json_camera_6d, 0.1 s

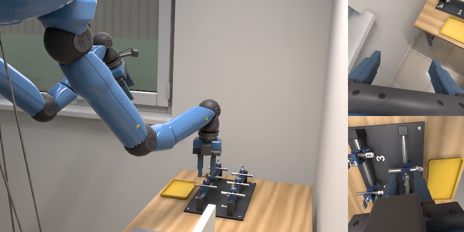R 112 199 1522, -3 98 20, -98 -6 17, 31. L -173 -101 1713, 39 74 55, 5 58 -81, 94. Camera 610, 3 -98 -20
{"right": {"position": [0.112, 0.199, 1.522], "rotation": [-0.178, 0.190, -0.966, -0.984, -0.065, 0.168], "gripper": 0.031}, "left": {"position": [-0.173, -0.101, 1.713], "rotation": [0.920, -0.344, -0.189, 0.051, 0.583, -0.811], "gripper": 0.094}}

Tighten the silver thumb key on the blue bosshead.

{"right": {"position": [0.112, 0.200, 1.522], "rotation": [0.288, 0.199, -0.937, -0.957, 0.030, -0.288], "gripper": 0.031}, "left": {"position": [-0.173, -0.101, 1.713], "rotation": [0.920, -0.344, -0.189, 0.052, 0.583, -0.811], "gripper": 0.094}}
